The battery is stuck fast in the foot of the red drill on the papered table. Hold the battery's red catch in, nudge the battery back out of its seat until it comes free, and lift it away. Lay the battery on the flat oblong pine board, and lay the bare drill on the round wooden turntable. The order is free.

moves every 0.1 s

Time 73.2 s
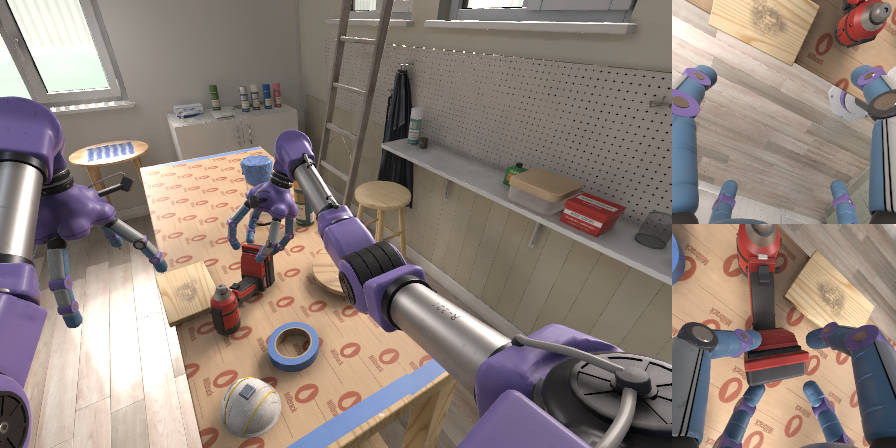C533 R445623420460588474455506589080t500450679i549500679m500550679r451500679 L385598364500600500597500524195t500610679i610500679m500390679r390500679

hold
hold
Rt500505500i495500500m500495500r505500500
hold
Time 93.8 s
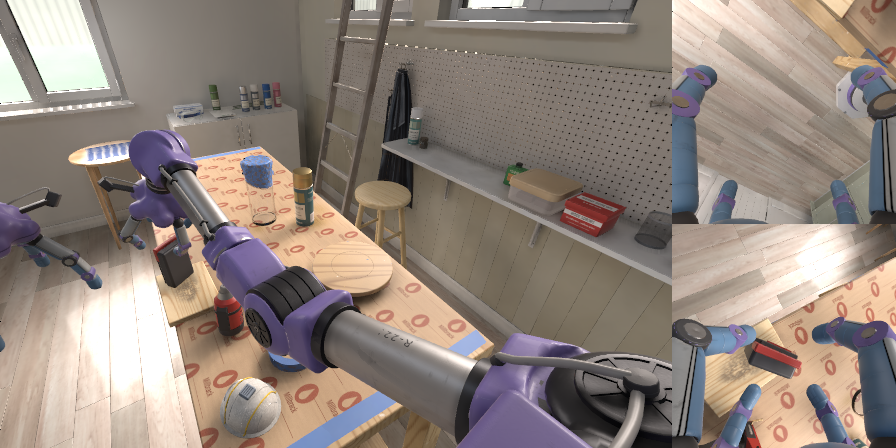C533 R390610416463588529560499580095t500442679i558500679m499557678r443500679 L358600351497600497593504538195t500610679i610500679m500390679r390500679

R499501501500483502500
R498502500500483502500
R498501501500483502500
R499501500501482502500
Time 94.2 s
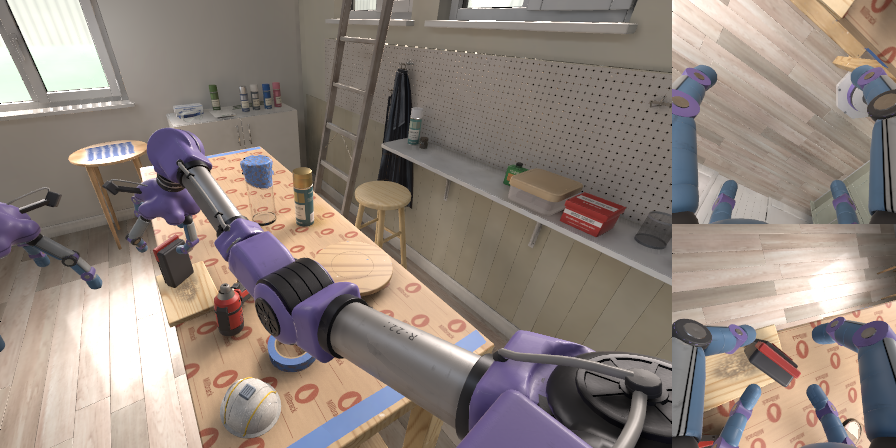C533 R389610416455587519538500592095t500442679i558500679m499557678r443500679 L358600351497600497593504538195t500610679i610500679m500390679r390500679

R499501500501486501500
hold
hold
hold
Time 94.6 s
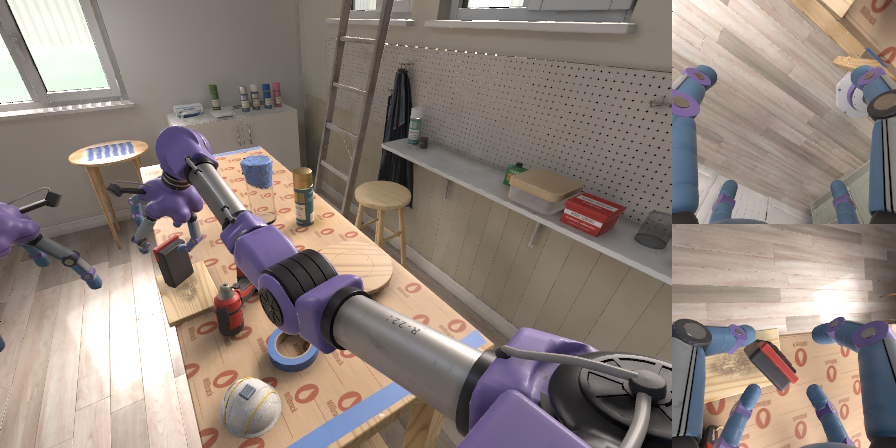C533 R389610415452587514527500596095t500442679i558500679m499557678r443500679 L358600351497600497593504538195t500610679i610500679m500390679r390500679

R499506503499507498500
R497513505498513495500
R497516503498511496500
R499516501
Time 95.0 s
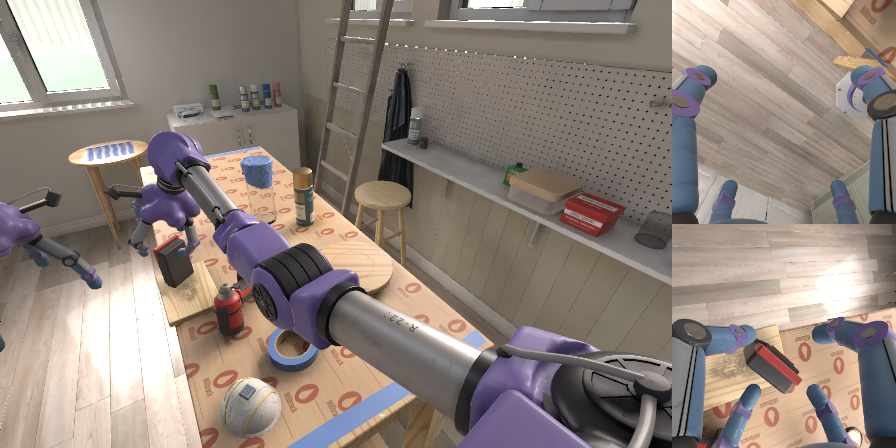C533 R388615417458589517538500592095t500442679i558500679m499557678r443500679 L358600351497600497593504538195t500610679i610500679m500390679r390500679

R501516500
R500513500
R500509500
R500506500
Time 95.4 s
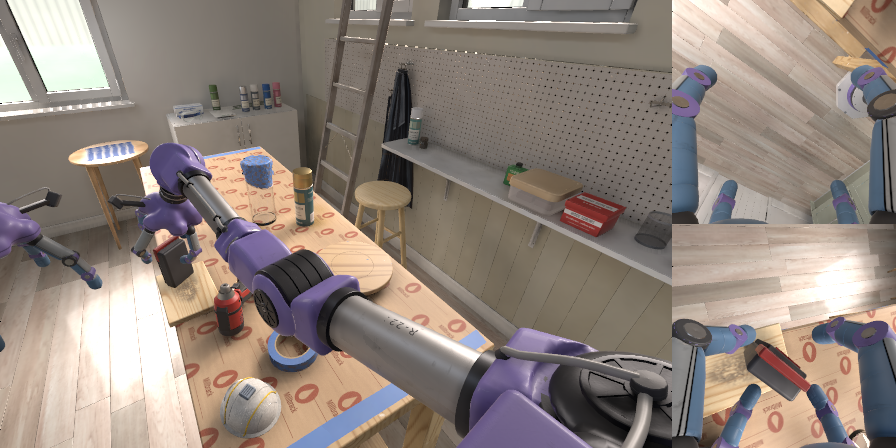C533 R389620417458589517539500592095t500442679i558500679m499557678r443500679 L358600351497600497593504538195t500610679i610500679m500390679r390500679

R500503500
hold
hold
hold
Rt500512500i488500500m501489500r512500500
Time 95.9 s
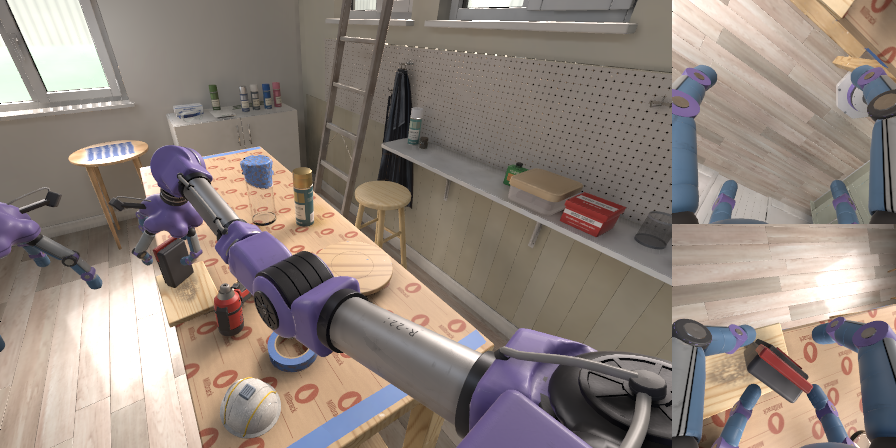C533 R389621417458589518539500592095t500442679i558500679m499557678r443500679 L358600351497600497593504538195t500610679i610500679m500390679r390500679

hold
Rt500511500i489500500m500489500r511500500
Rt500503499i495500498m500495499r505500498
Rt500507497i489500496m500489497r511500496
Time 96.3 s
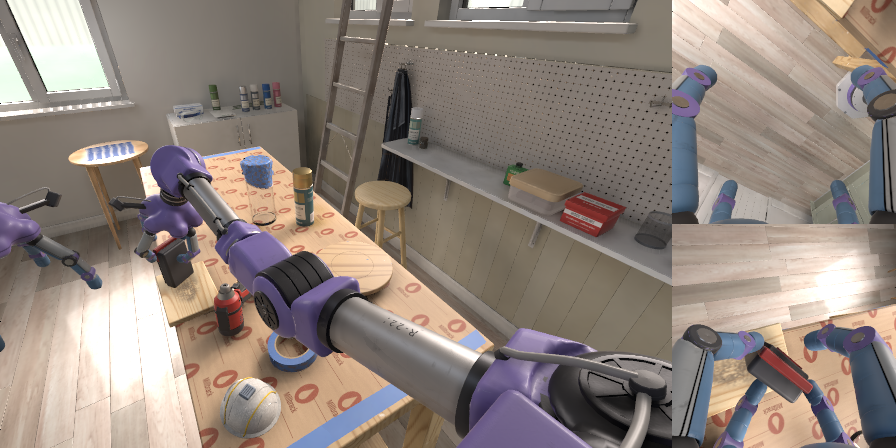C533 R389621417458589518539500592073t500454679i545500679m500547679r455500679 L358600351497600497593504538195t500610679i610500679m500390679r390500679

Rt500512496i483500494m500483494r517500494
Rt500513496i484500495m500482494r516500495
Rt500513496m499482494r513500496
Rt500512496i497500499r510499497
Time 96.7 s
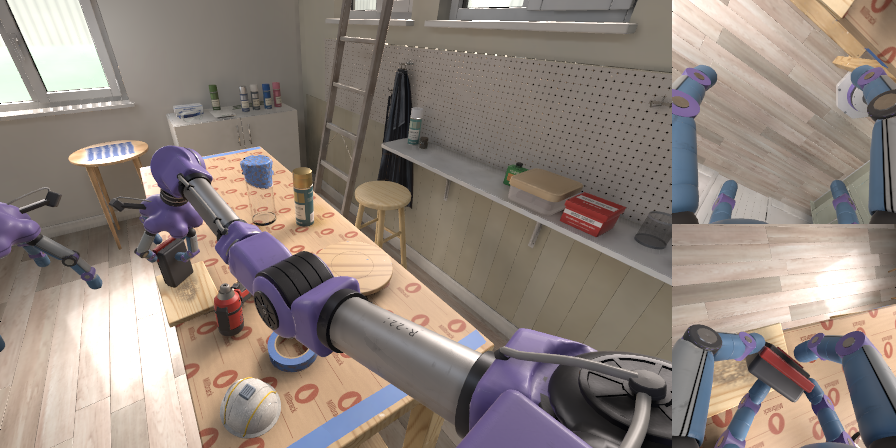C533 R389621417458589517539500592070t500456678i528500673m502545678r462501676 L358600351497600497593504538195t500610679i610500679m500390679r390500679

Rt500510497i502500501m497485495r507499498
Rt500508497i505500502m497487496r505499498
Rt500507498i506500503m497490497r503499499
Rt500506498i506500502m497491497r502499499
hold
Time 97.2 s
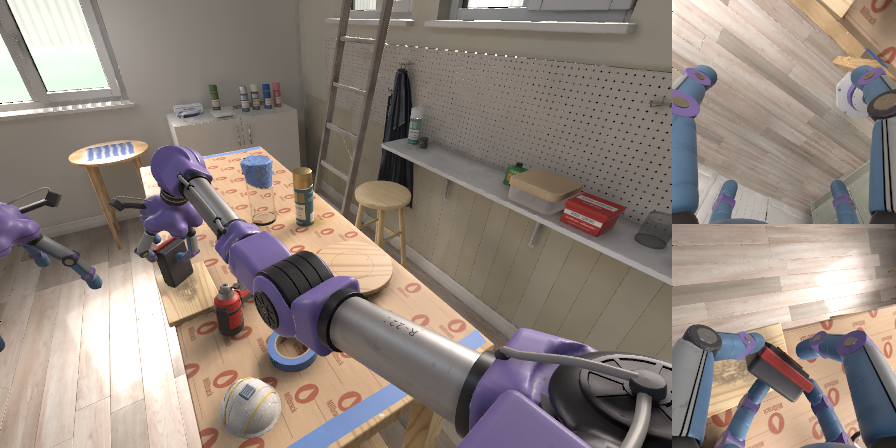C533 R389621417458589517539500592071t500455678i534500675m501545678r460500677 L358600351497600497593504538195t500610679i610500679m500390679r390500679

R500499500i503500501m499492498
Ri501500500m499490497r504499499
Rt500508498i498500500m499489497r506499499
Ri498500499m499488496r506499498
hold
R503499499t500506498i501500500m499490497r504499499
R507499497t500505498i503500501m499492497r502499499
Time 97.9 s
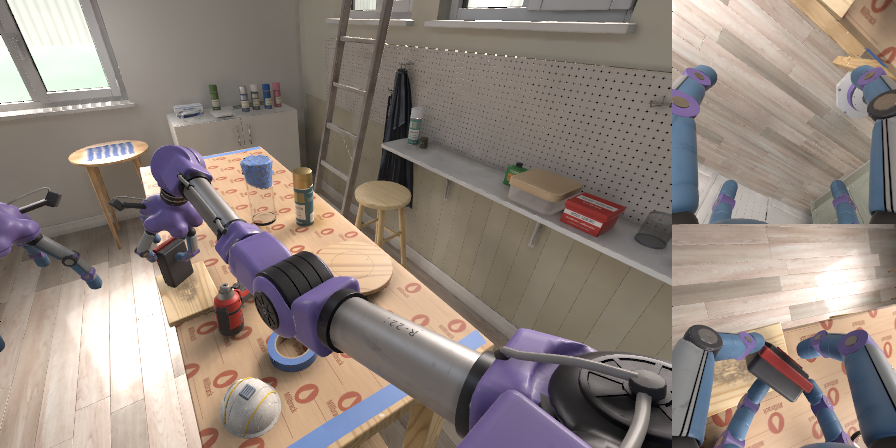C533 R389621417458589517539500592071t500455679i534500675m500545678r460500677 L358600351497600497593504538195t500610679i610500679m500390679r390500679

R511499495i504500502m499493498r501499500
R513499494t500504498m500494498r501500500
R516500493500502500500t500505499m500492498
R518501492500504499500t500506498i499500499m500491497r503501498
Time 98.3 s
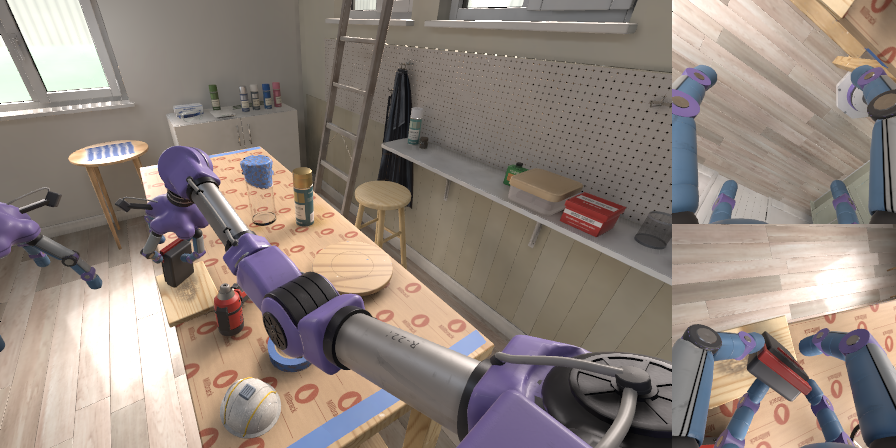C533 R394620414458589519540500592071t500455678i538500677m501546678r461499677 L358600351497600497593504538195t500610679i610500679m500390679r390500679

R519502490500506499500t500507498i497500499m499489497r505501498
R518504489499509499500t500506498i498500499m499490497r503500499
R516506488499510499500
R513509488499510499500r501500500
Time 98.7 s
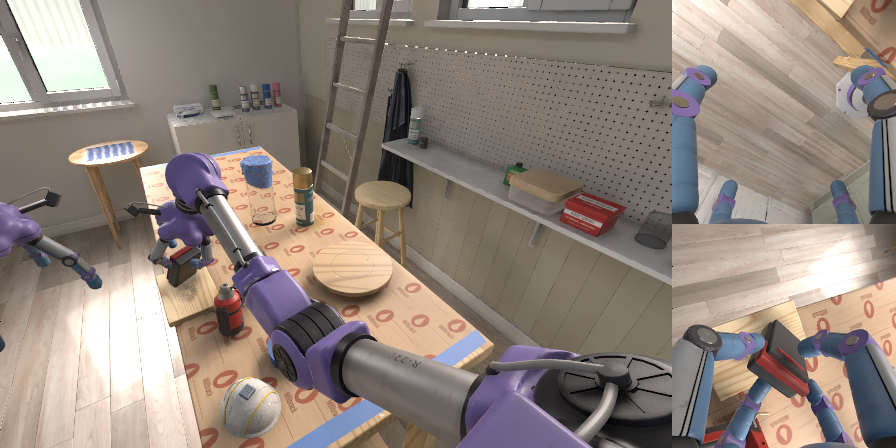C533 R402621410461589523551500586071t500455678i536500676m501546678r463500676 L358600351497600497593504538195t500610679i610500679m500390679r390500679

R510512488499510499500
R507514488499511498500t500505499i501500501m499491498
R504515489499511498500
R501517489498510498500i501500500m499492498
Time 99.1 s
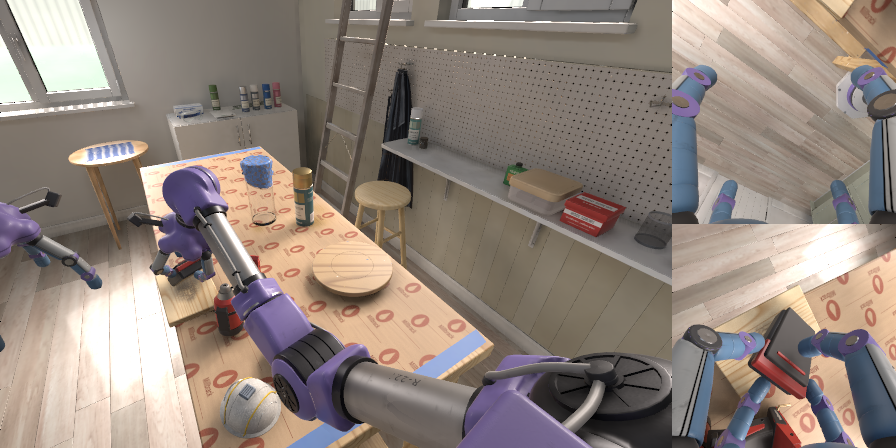C533 R406626405466590528563500578071t500455679i536500676m500546678r461500677 L358600351497600497593504538195t500610679i610500679m500390679r390500679

R499517490498509498500t500505499i501500500r502500499
R498515491499509499500t500504499i502500500m499494498r499500500
R497514492500508499500t500503499i503500501m500495499r497500501
R497514494500507499500i503500501m501496499r496500501 L500500500
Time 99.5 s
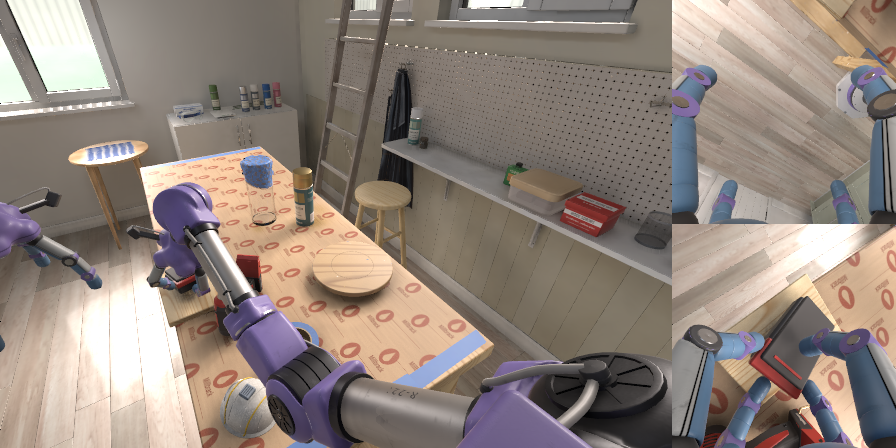C533 R406633401471591530573500569071t500455679i538500676m498546678r462500677 L358600351497600497593504538195t500610679i610500679m500390679r390500679

R497512496i503500501
R498512497499502499500i501500500m502495498r499500500
R499510498t500506499i498500500m502492498r503500500
R500508498t500507498i496500499m502491497r505500499
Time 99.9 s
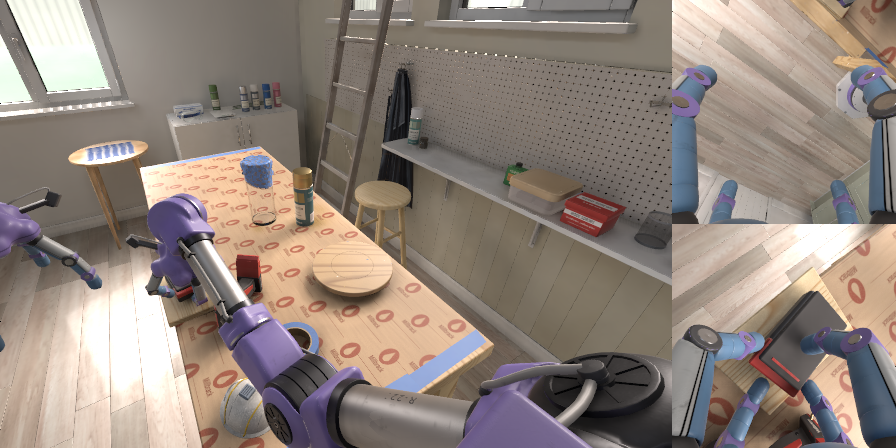C533 R405638400473591531576500566072t500454679i540500677m499546679r459500677 L358600351497600497593504538195t500610679i610500679m500390679r390500679

R501506498i495500499m502490498
R502505499t500505498i498500500m502492498r501500500
R501505499t500504499i499500500m501494499r498500501
R501505499499500499500t500503499i501500500m501496499r496500501
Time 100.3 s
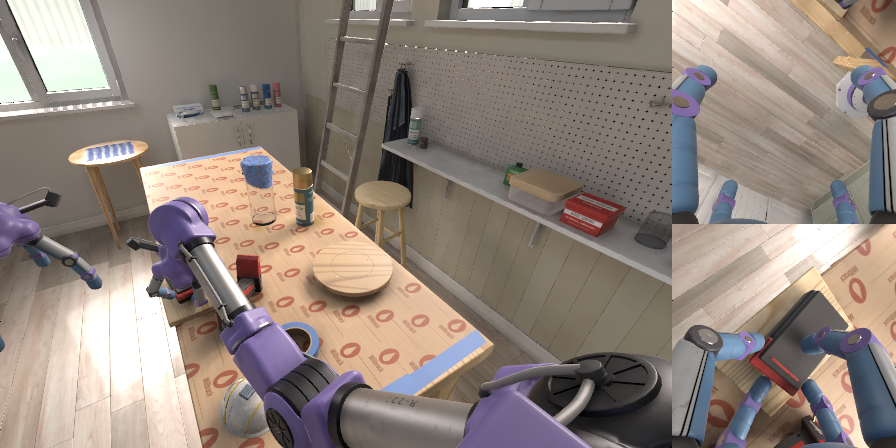C533 R405639400473591532576500565071t500455679i540500677m500546679r463500677 L358600351497600497593504538195t500610679i610500679m500390679r390500679

Ri501500501m501497499r496500501
Rt500502499i502500501r496500501
Rm500497499
R501502500t500503499i500500501m500496499r499500500
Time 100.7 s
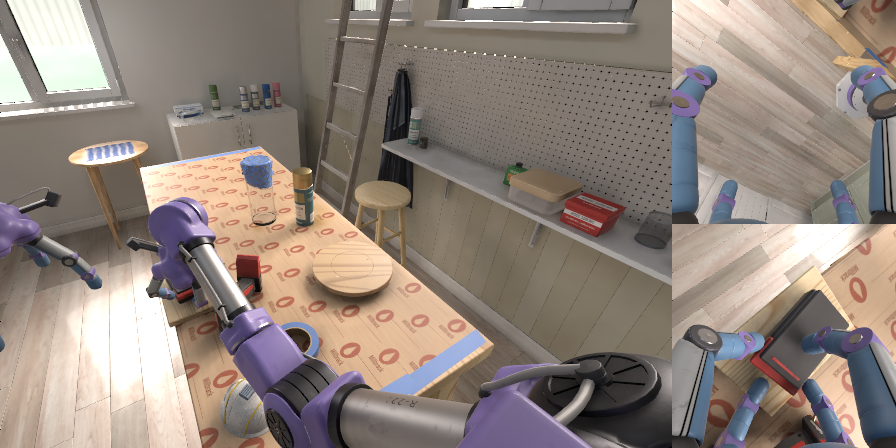C533 R405639400473591532576500565072t500454679i541500677m501546679r459500678 L358600351497600497593504538195t500610679i610500679m500390679r390500679

R500501500i499500500r501500500
R500500500t500501500m500499500r501500500
R500499500t500499500i501500500m500501500r499500500
R500498500t500497500i504500500m500503500r496500500
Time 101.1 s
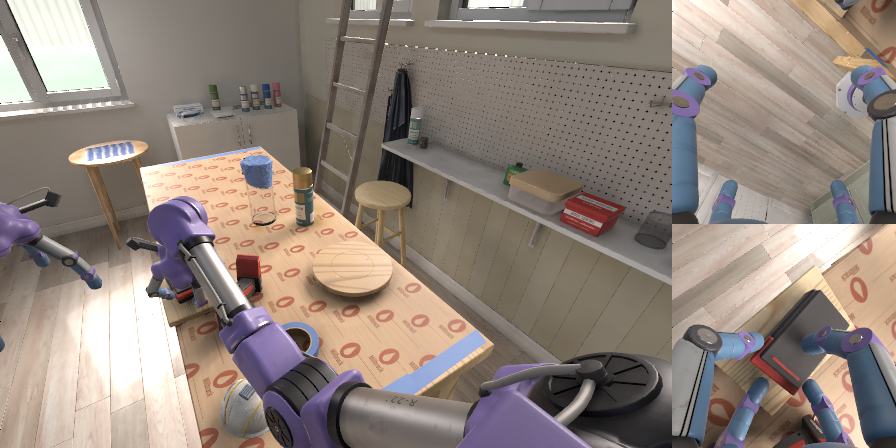C533 R405639399473591531576500565073t500454679i541500677m501547679r459500678 L358600351497600497593504538195t500610679i610500679m500390679r390500679

R501497500t500495500i506500500m500505500r494500500
R501496500t500484500i518500501m500516500r482500501
R500495500t500483500i521500501m500517500r479500501
R499490500i517500501
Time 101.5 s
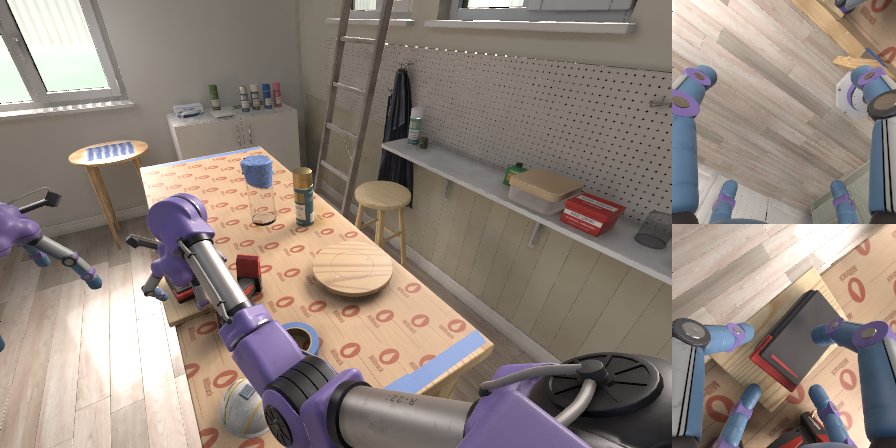C533 R405637399473591531576500565101t500439679i556500678m501560679r443500679 L358600351497600497593504538195t500610679i610500679m500390679r390500679

R500485500r491500500
R500481500501496500500m499502500
R500479500503490500500
R501477501504485499500i501500500
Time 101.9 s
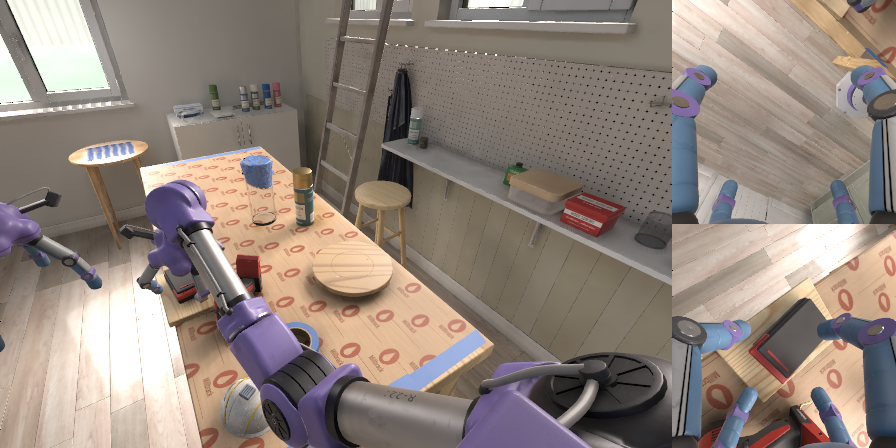C533 R405630399471591531571498570111t500435679i565500679m500566679r435500679 L358600351497600497593504538195t500610679i610500679m500390679r390500679

R501477500505483499500
R502477499505482499500
R504478497505482499500
R508479496505482499500
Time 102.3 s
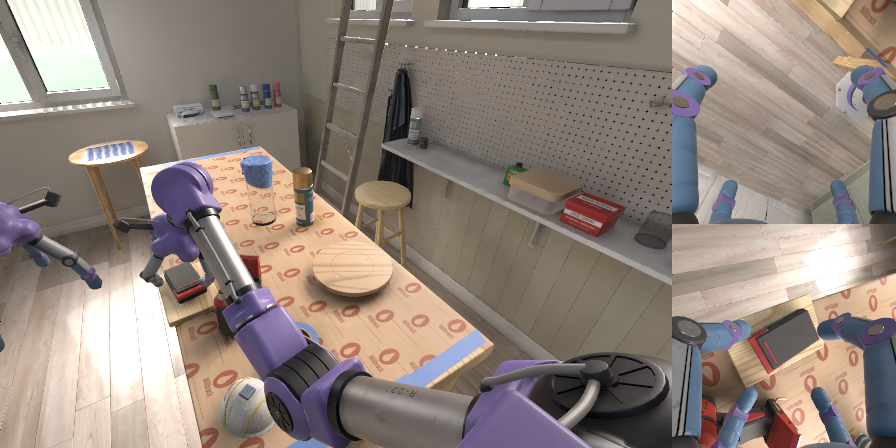C533 R406619399464588529547490587111t500434679i565500679m500566679r435500679 L358600351497600497593504538195t500610679i610500679m500390679r390500679

R511482495505482499500
R514484493505482499500
R516486491505481499500
R517490490505481499500
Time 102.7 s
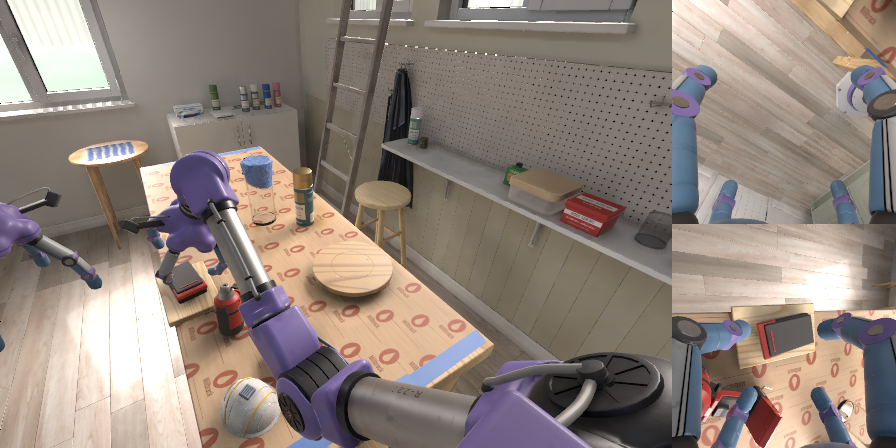C533 R412612395457587526522482596111t500434679i565500679m500566679r435500679 L358600351497600497593504538195t500610679i610500679m500390679r390500679

R519493490505482499500
R519494489505482499500
R520495489505482498500
R520496489505482498500
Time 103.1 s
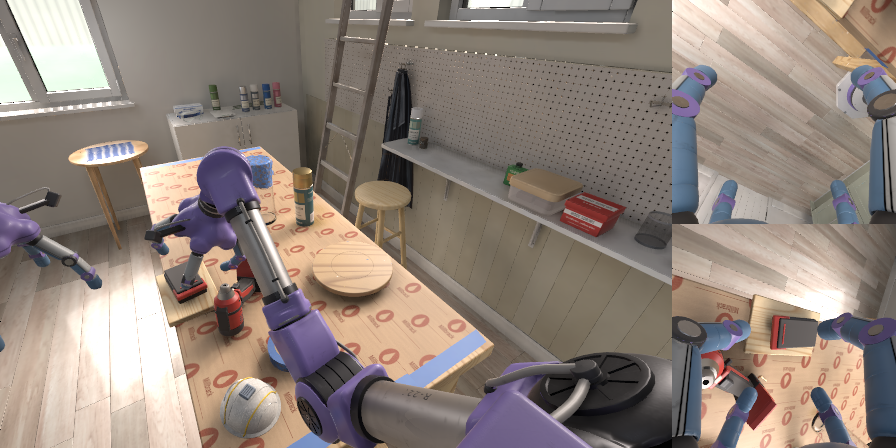C533 R420609390452585522495473596112t500434679i565500679m500566679r435500679 L358600351497600497593504538195t500610679i610500679m500390679r390500679

R520498489504481499500
R520498489504481499500
R520499489504482499500
R520499489505482499500
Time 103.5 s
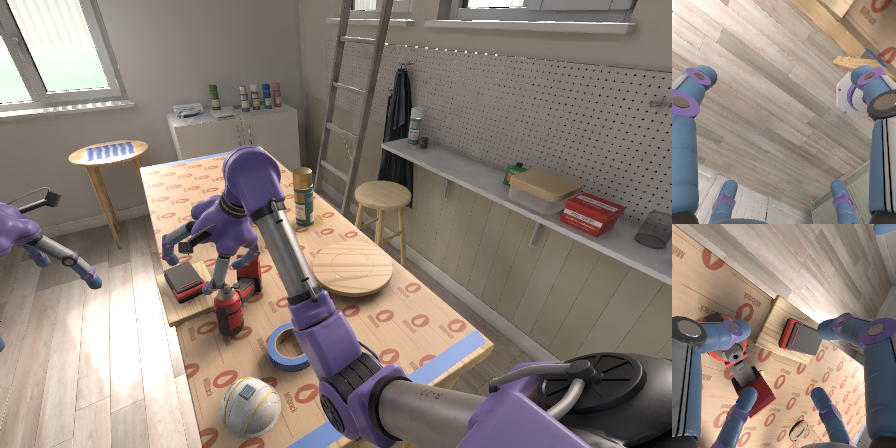C533 R429608385448584515470466589112t500434679i565500679m500566679r435500679 L358600351497600497593504538195t500610679i610500679m500390679r390500679

R520501489505481498500
R520503489504481498500
R519504489504482499500
R519506489504482499500
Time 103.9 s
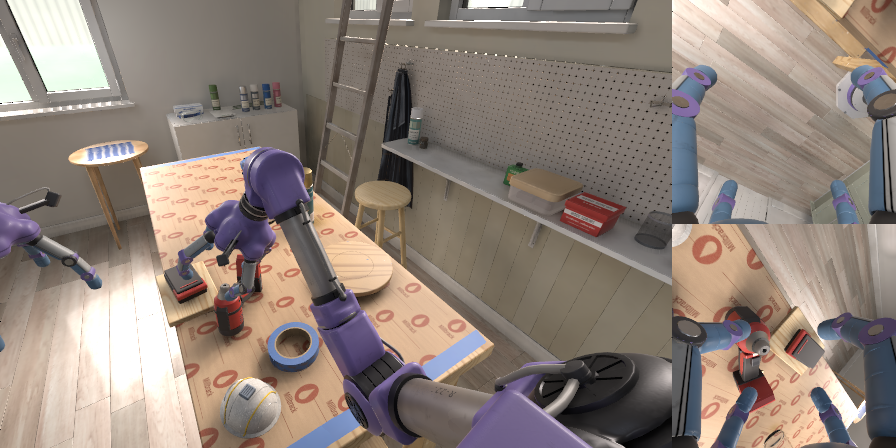C533 R437609380447584508447459574112t500434679i565500679m500566679r435500679 L358600351497600497593504538195t500610679i610500679m500390679r390500679

R519508490504482498500
R516508491503487499500
R513507493501492499500
R508504496
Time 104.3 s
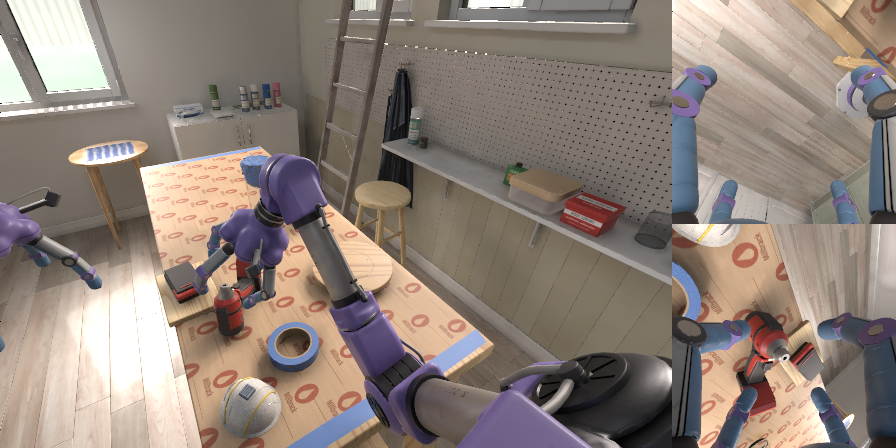C533 R444611376447585502434457562112t500434679i565500679m500566679r435500679 L358600351497600497593504538195t500610679i610500679m500390679r390500679

R503502499500499500500
hold
R500500500
R499501500
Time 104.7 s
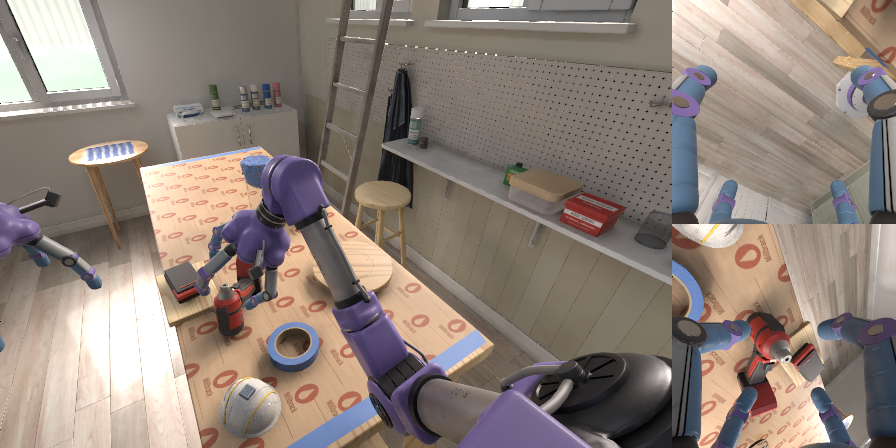C533 R444612376447585502434457562112t500434679i565500679m500566679r435500679 L358600351497600497593504538195t500610679i610500679m500390679r390500679

R497509499
R495519498
R492527497500501500500
R491532497
